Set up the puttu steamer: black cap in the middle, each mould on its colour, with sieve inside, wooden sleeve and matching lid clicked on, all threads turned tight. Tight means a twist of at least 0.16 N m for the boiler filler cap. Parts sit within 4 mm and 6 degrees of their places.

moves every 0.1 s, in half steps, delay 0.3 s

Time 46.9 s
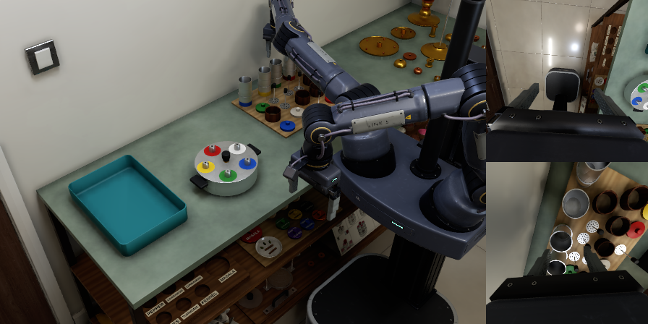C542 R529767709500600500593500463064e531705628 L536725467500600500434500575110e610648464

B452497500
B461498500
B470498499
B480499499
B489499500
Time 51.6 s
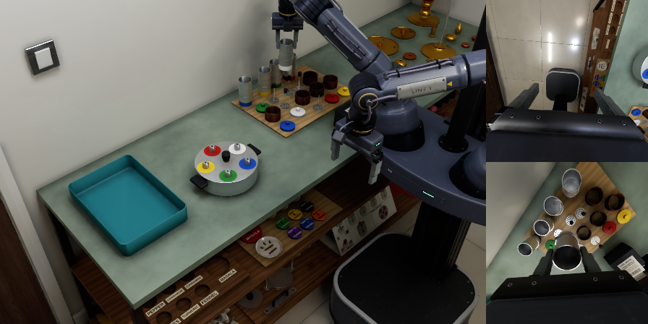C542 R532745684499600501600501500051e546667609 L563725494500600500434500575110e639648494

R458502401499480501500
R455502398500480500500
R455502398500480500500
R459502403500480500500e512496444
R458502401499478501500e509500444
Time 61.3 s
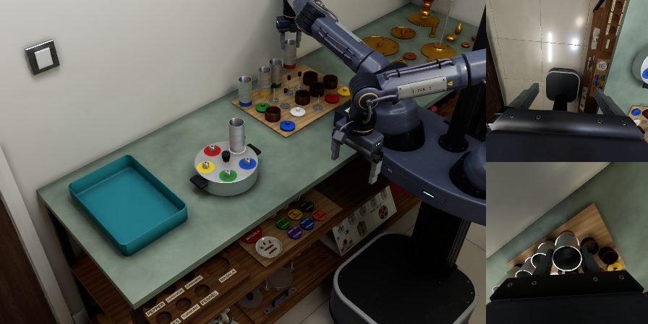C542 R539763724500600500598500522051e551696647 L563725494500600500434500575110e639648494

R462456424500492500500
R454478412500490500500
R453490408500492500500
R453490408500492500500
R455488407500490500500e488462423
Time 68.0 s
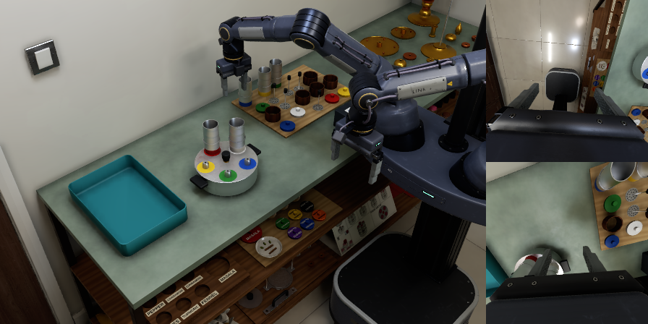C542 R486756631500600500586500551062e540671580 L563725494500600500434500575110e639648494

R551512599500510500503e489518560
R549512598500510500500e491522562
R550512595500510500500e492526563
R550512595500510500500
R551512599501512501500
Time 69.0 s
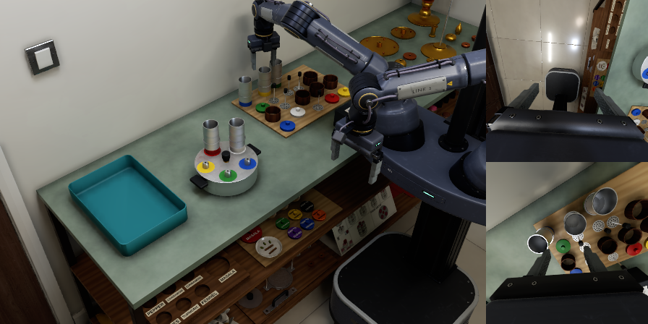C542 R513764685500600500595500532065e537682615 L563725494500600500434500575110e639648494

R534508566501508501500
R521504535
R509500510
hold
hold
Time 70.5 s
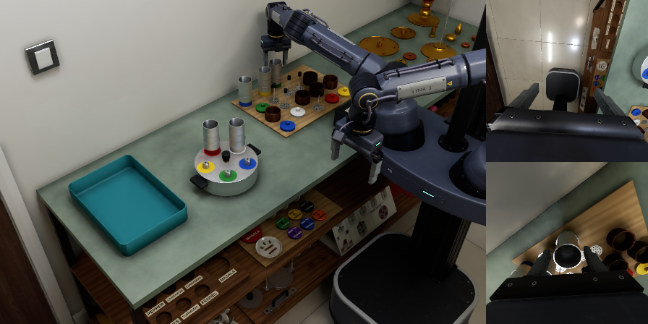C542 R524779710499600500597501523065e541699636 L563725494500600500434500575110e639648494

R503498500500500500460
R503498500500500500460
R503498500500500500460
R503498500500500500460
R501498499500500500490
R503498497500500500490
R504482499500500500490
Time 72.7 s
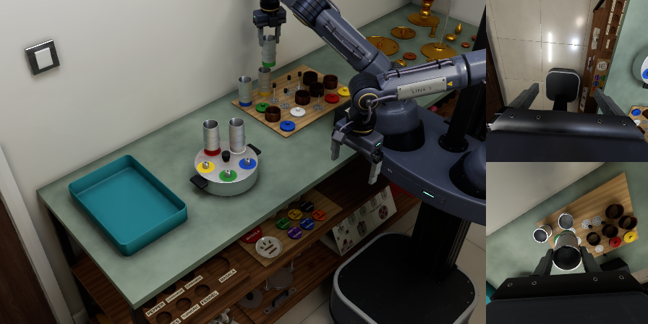C542 R516740682500600501594500534051e544670610 L563725494500600500434500575110e639648494

R469486396500488500500
R468486392499488499500
R470486393499488499500
R471488395499488501500e519488446
R471488392499486501500
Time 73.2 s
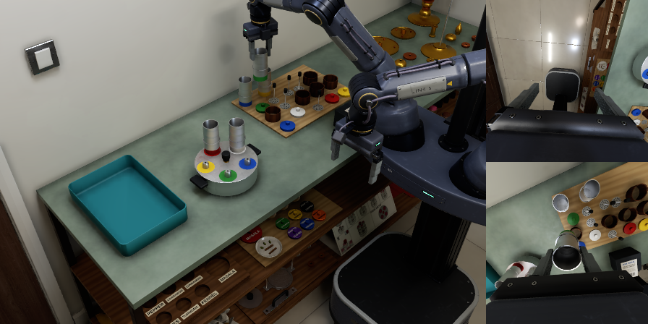C542 R507737653500600501589500545051e551659591 L563725494500600500434500575110e639648494

R471486395500488500500
R470488393500488500500
R471490395500488500500
R471492395500486500500e506510452
R470494391499486501500e503514452
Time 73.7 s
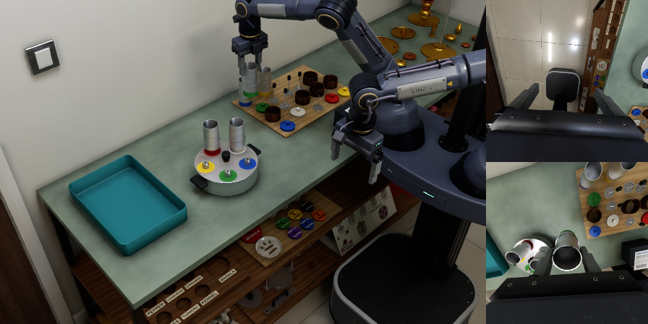C542 R498734624500600500583500555051e557656576 L563725494500600500434500575110e639648494

R471496392499488501500e501516456
R471496395500488500500e497518460
R473498403500488500500e494520463
R477498416499490501500
R486496445499494501500
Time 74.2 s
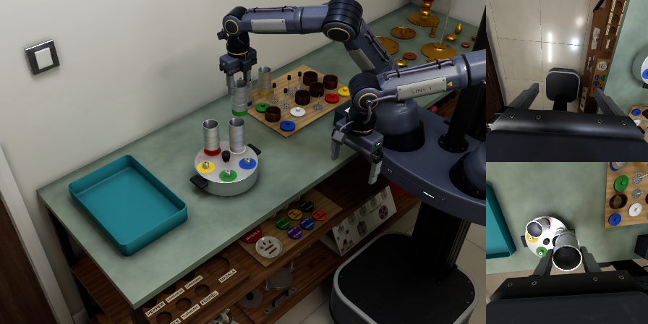C542 R489733595500600500576500565051e559658563 L563725494500600500434500575110e639648494

R496496474
hold
hold
hold
hold
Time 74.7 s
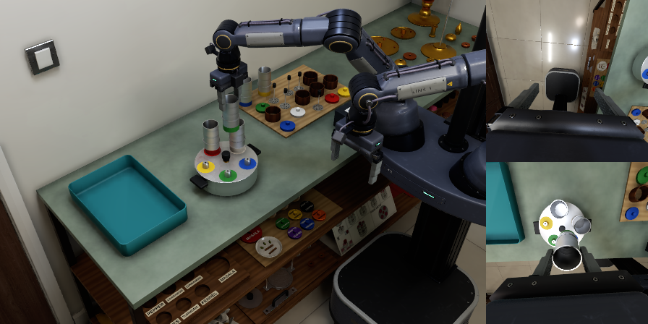C542 R483733576500600500571500570051e558661557 L563725494500600500434500575110e639648494

B501501500
B508506500
B520515501
B530523501
B534525501
B528521501
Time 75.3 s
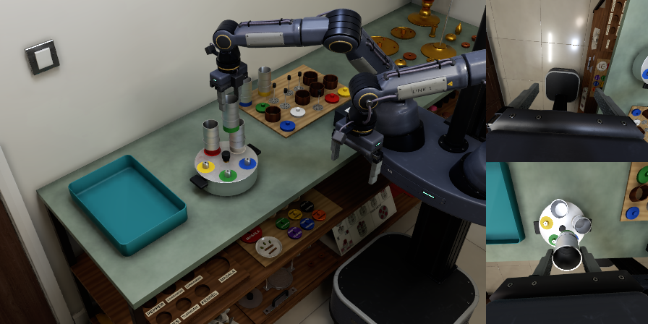C542 R483733576500600500571500570051e558661555 L563725493500600500434500575110e639648493

B516512500
hold
hold
hold
hold
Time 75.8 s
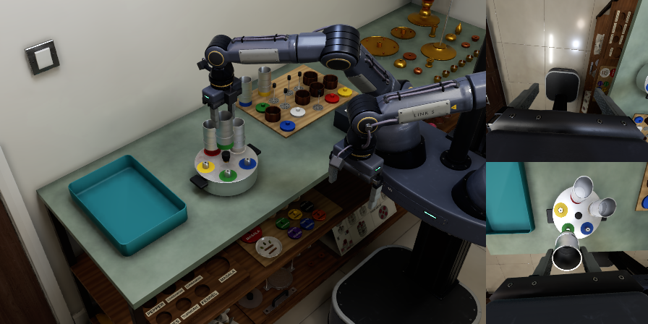C542 R479733555500600501571499571051e555661537 L559725473500600501433500575110e636648475

hold
hold
hold
hold
hold
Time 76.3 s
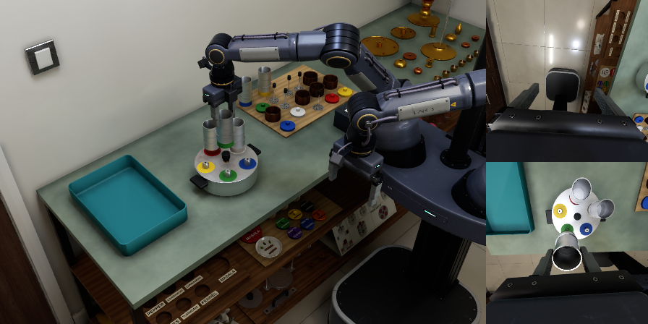C542 R479733557500600500571500570051e555661538 L559725474500600500433500575110e636648475

R504500499
R506520498
R507544496
R506564498
R504572499
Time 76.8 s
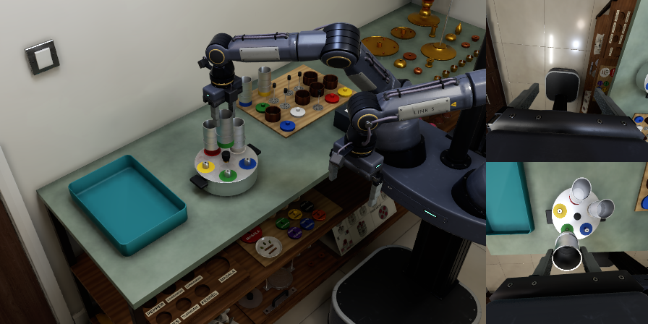C542 R479733557500600500571500570051e555661538 L559725475500600500433500575110e636648475

R504572499
R503570500e478530484
R503556500
R503542500
R504530499
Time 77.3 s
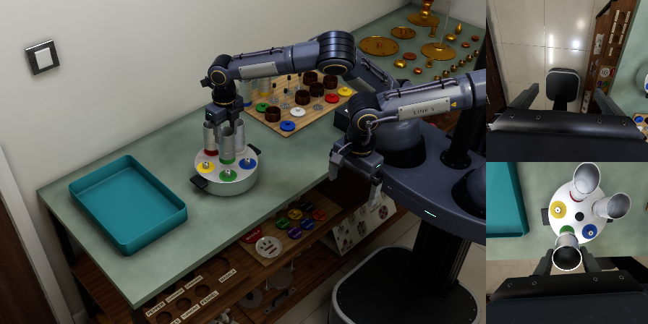C542 R480750557500600500571500571051e551666535 L559725475500600500433500575110e636648475

R504520499
R503518500
R503516500
R503508500
hold
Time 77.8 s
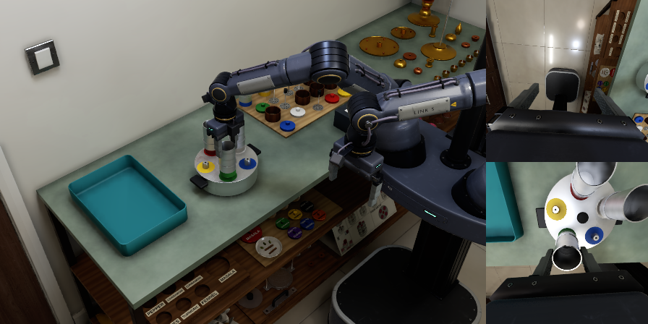C542 R480762557500600500571500570051e548671533 L559725475500600500433500575110e636648475

hold
R503500500500500500510
hold
hold
hold
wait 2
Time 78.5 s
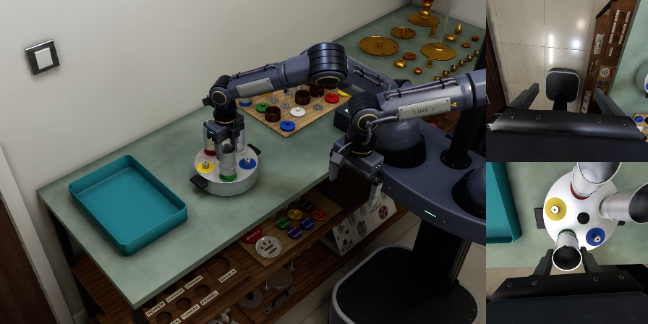C542 R480765557500600500571501570051e547672533 L559725475500600500433500575110e636648475

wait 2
R503466500
R504438504
R507426529e516472515
R511438557
R512464583
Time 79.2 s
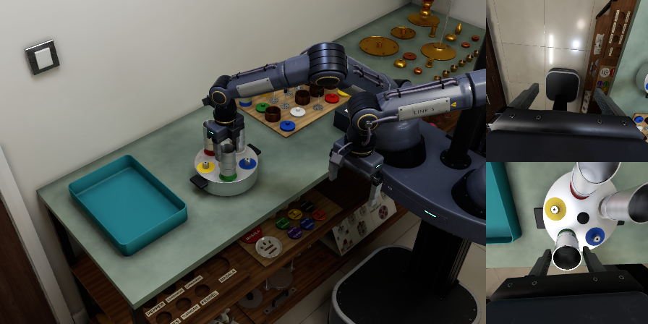C542 R480763557500600500571500570061e547671534 L559725475500600500433500575110e636648475

R515494602500500500503
R515508607
R514508610
R516508606
R517508610e473514551
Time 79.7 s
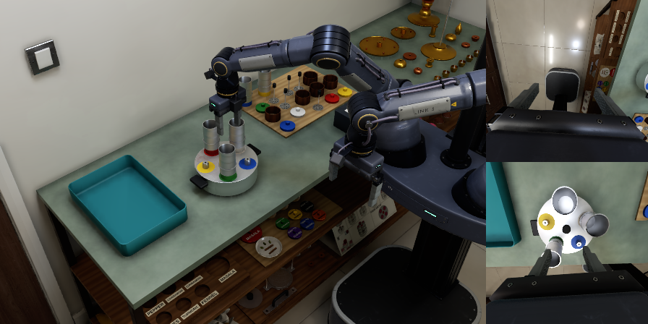C542 R482751574500600500571500570061e549664543 L559725475500600500433500575110e636648475

R516508609
R515510607
R515512607
R516516609
R515518607
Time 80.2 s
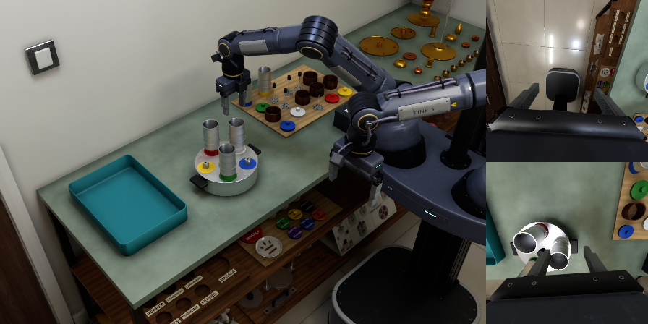C542 R486754604500600500571500570064e542666558 L559725475500600500433500575110e636648475

R513518603
R516518606e473544564
R516518606
R515518607
R515518607
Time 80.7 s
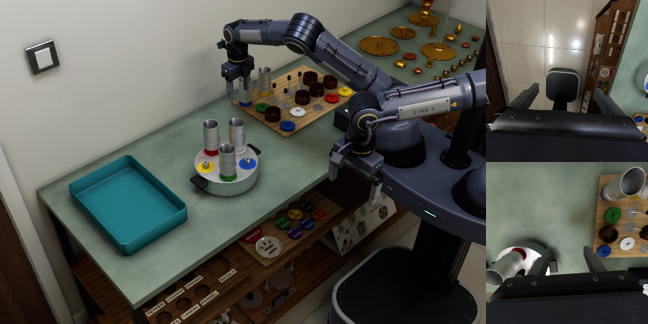C542 R489759633500600500571500571064e535673576 L559725475500600500433500575110e636648475

R516520606
R516520603
R513516590
R511510570
R509506540
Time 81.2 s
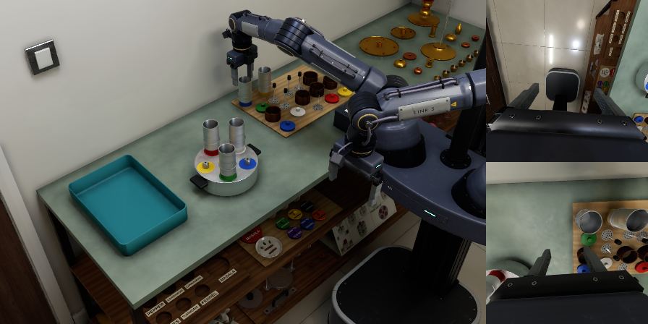C542 R492764662500600500571500571064e531687597 L559725475500600500433500575110e636648475

hold
hold
R501496499
R503500500
R500516500
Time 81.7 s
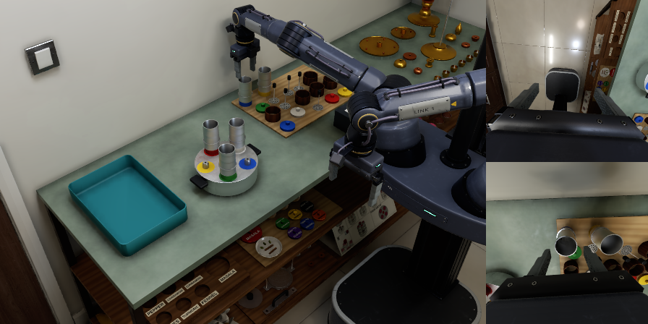C542 R494768678500600499571500571064e534697611 L559725475500600500433500575110e636648475

R499534499
R499540499
R501538499
R504534499
R503524500
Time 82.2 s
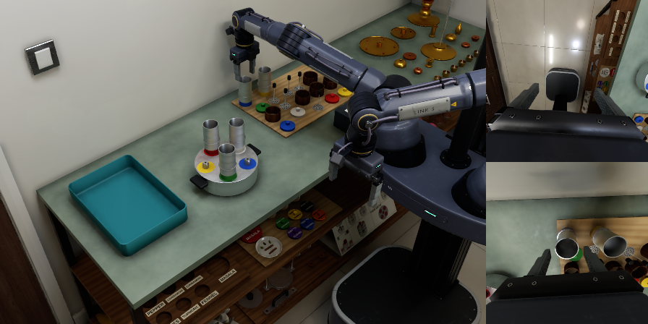C542 R494772678500600500571500571064e533699611 L559725475500600500433500575110e636648475

R503514500
hold
hold
hold
R503496500500500500460
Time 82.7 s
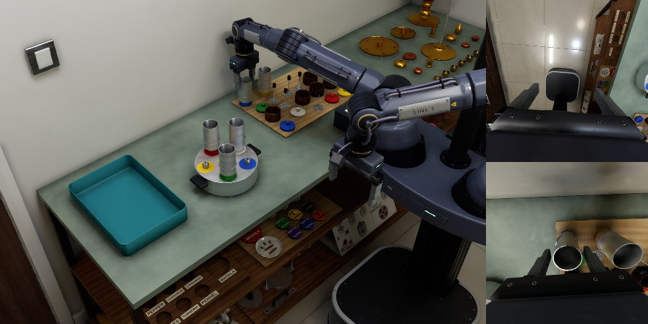C542 R493780678500600500571500571064e532703612 L559725475500600500433500575110e636648475

R503498500500500500460
R504498499500500500460
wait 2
R503498500500500500460
R503498500500500500490
R503498500500500500490
